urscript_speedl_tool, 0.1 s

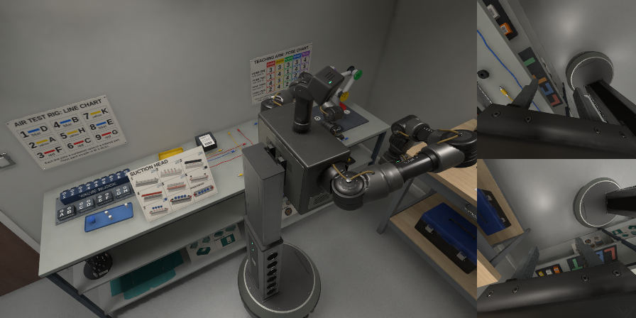R 638 991 880, 0 100 0, -95 0 -31, 71. L 422 1126 1173, 0 100 0, -24 0 -97, 68. Base. Camera 1248, -5 69 72, 100 7 0

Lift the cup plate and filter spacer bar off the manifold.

speedl(in_tool([0.000, 0.000, 0.000, 0.00, 0.00, 0.00]), a=5) # right
rq_move(90) # right
speedl(in_tool([0.000, 0.000, 0.000, 0.00, 0.00, 0.00]), a=5) # left
rq_move(97) # left
set_base([-0.200, 0.000, 0.00])
